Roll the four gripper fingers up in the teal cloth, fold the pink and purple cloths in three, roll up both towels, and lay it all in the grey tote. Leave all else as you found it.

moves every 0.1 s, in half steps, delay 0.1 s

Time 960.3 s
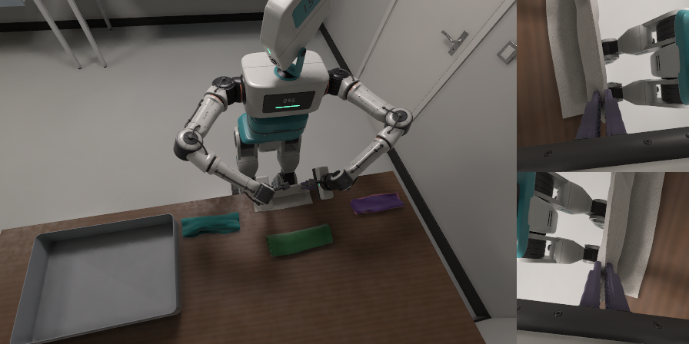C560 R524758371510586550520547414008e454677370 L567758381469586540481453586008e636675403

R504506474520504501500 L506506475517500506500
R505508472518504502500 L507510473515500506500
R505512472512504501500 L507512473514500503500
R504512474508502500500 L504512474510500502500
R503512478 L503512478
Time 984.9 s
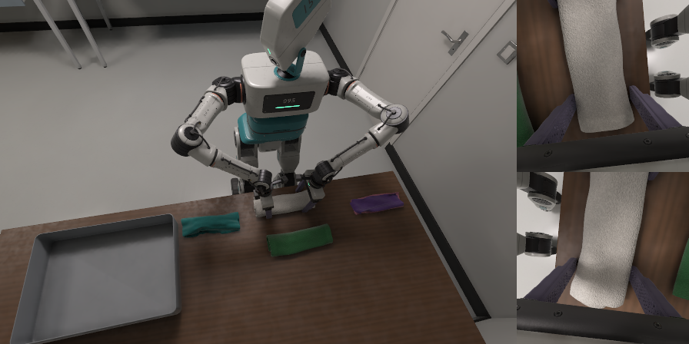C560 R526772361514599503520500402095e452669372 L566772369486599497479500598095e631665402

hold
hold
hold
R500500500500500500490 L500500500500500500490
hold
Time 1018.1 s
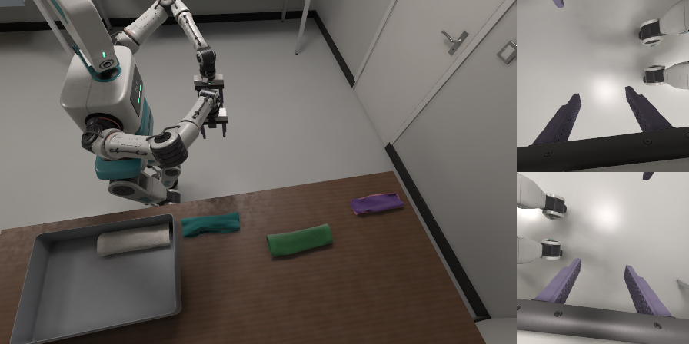C560 R467737432498599514599500516078e450653352 L461737473502599486401500485081e417649541

B548500500
B552500500
B557500500
B561500500
B564500500
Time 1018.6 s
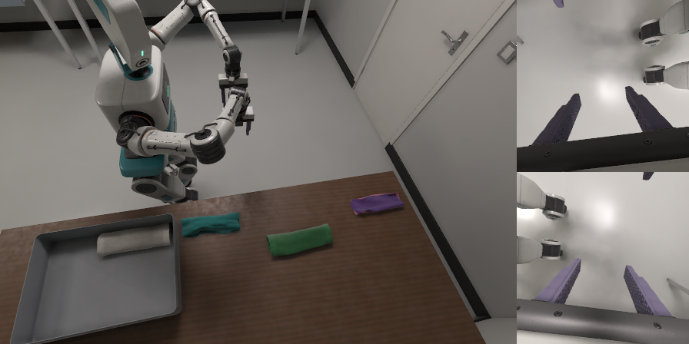C560 R496737437498599514599500516078e480653356 L490737477502599486401500485081e447649546

B566500500
B569500500
B571500500
B571500500
B571500500
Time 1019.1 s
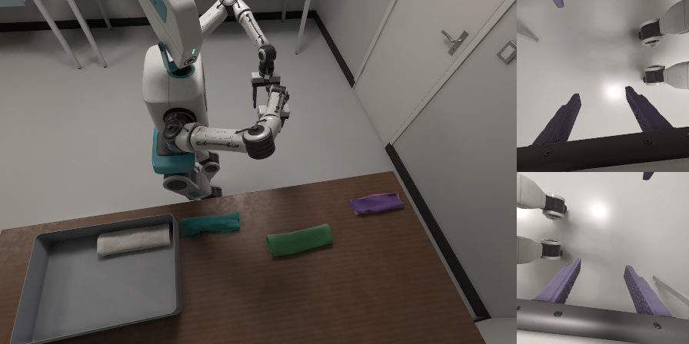C560 R534737443498599514599500516078e517653362 L528737483502599486401500485081e485649552

B571500500
B570500500
B568499500
B565499499
B562500499
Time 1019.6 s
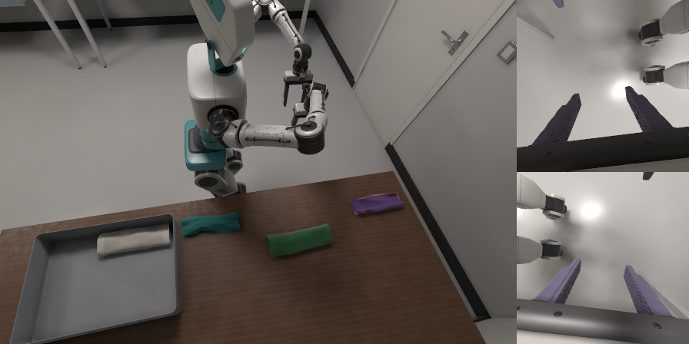C560 R572737448498599514599500515078e555653368 L566737489502599486401500485081e522649558

B559501500
B554500500
B549500500
B544500500
B539500500
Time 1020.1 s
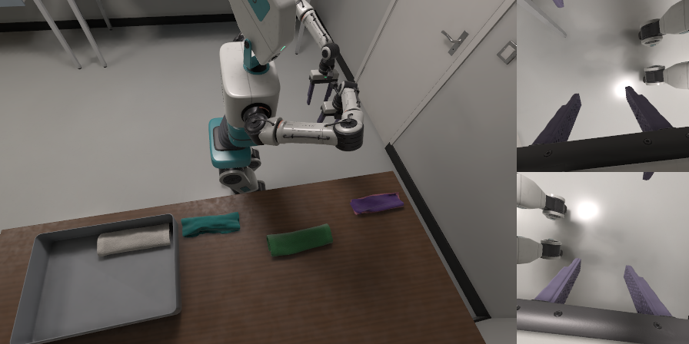C560 R601737453498599514599500515078e583653373 L594737494502599486401500485081e551649562

B533500500
B526500500
B520500500
B513500500
B506500500
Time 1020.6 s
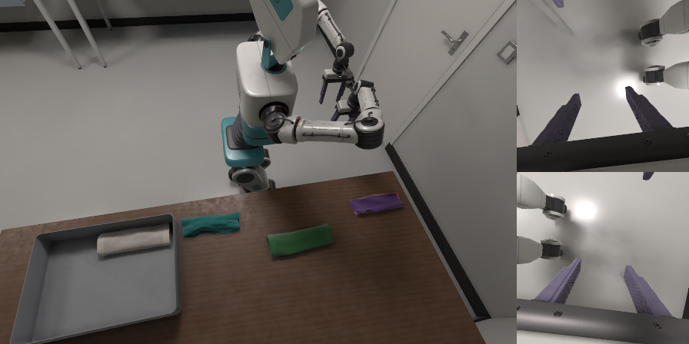C560 R614737455497599514599500515078e597653375 L608737496502599486401500485081e564649564

B502500498
B501500492
B502500485
B504500478
R500500498 L500500498 B506500472
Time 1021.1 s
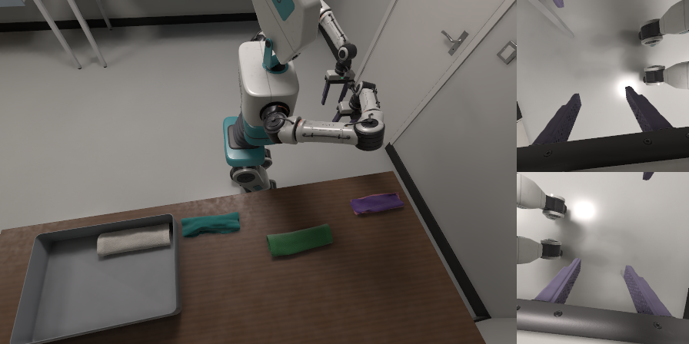C560 R615737451498599514599500511078e594653371 L610737492501599486401500489081e570649562

B507500465
B507500459
R500500498500502500500 B508499452
B509499447
L500500498 B510499442
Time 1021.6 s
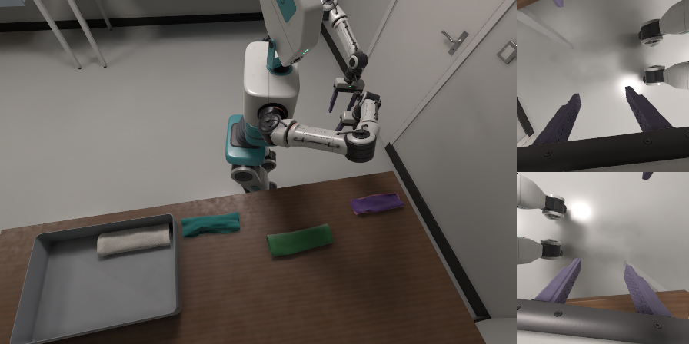C560 R616737433501599514600500494078e583653358 L619737474499599486400500506081e591649550

B511500437
R498500500 B512500432
B512499429
L500500498 B513499426
B513499422
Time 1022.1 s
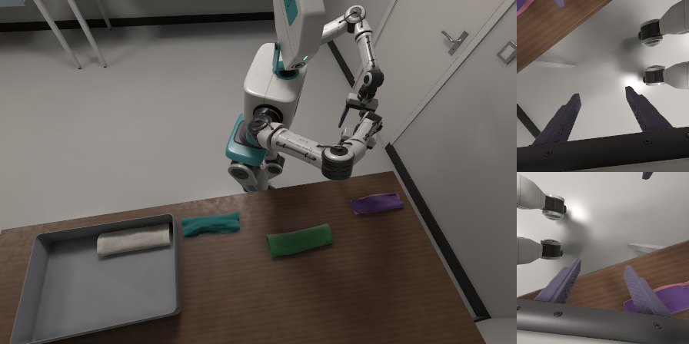C560 R613737406505599513595500468078e561653342 L626737445495599487405500532081e619649525

B514499420
B514499419
B514499418
B514499417
B514499417
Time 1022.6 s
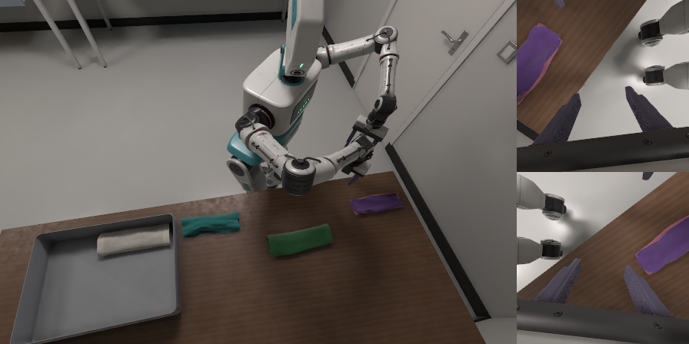C560 R599737376508599511580500440078e530653331 L624737409491599489420500559081e642649487

B514499417
B514499419
B514499421
B514499423
B513499426
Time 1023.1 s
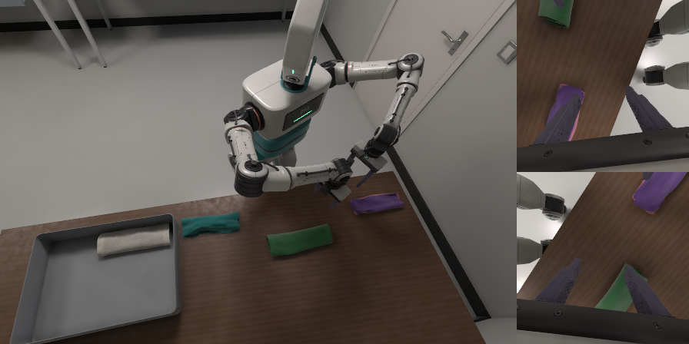C560 R577737352512599508558500419078e498653330 L611737376488599492442500581081e652649445

B512499430
B511499434
B510499439
B510500444
B509500449
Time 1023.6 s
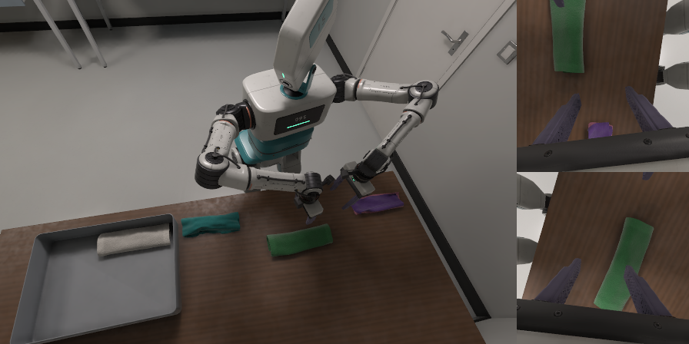C560 R555737338513599505536500407078e473653337 L593737353487599495463500593081e651649410

L502500500 B508500454
B507500460
B506500467
R502500500 B504500474
B503500481
